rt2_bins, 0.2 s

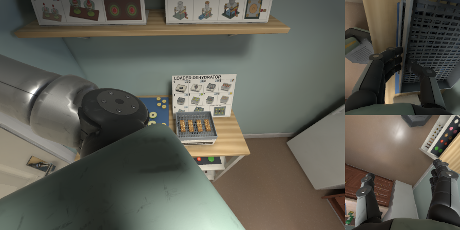R 488 -272 459, 0 0 -100, 0 100 0, 126, tips 0 -75 145, 23 74 147, 0 74 147, -23 74 147. L -30 575 114, 9 14 -99, 51 85 17, 0, tips 0 9 144, 23 -6 146, 0 -7 146, -23 -7 146. Base. Head 58 52. Camera 91 65 783, 33 52 -79, 85 -53 0

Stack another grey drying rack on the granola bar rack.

0 128 128 128 128 128 128 0 128 128 128 128 128 128 128 128 128 128 128 128 134 127 147 130 127 128 255 128 128 128 128 128 128 128 128 128 128 128 128 128 128 128 128 128
